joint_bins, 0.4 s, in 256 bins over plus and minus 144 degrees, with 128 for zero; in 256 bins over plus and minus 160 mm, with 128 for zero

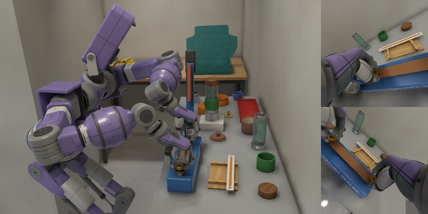R joints 124 71 -80 111 81 -64 21, 546 -265 99, 0 0 -100, 93 36 0, 19, tips 16 30 124, 24 64 125, 6 63 125, -10 40 61. L joints 140 5 -98 96 72 -98 114, 524 -67 99, 0 0 -100, -91 -42 0, 19, tips 14 -30 124, 24 -63 125, 6 -65 125, -10 -40 61. Torso joints 298. Base. Camera 827 -1176 682, -32 87 -37, 95 32 -6

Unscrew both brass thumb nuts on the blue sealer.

125 122 132 110 155 119 75 12 128 128 128 128 128 128 128 128 128 128 129 126 127 116 126 105 142 114 153 11 129 127 127 127 130 128 128 129 128 128 127 126 129 128 128 128
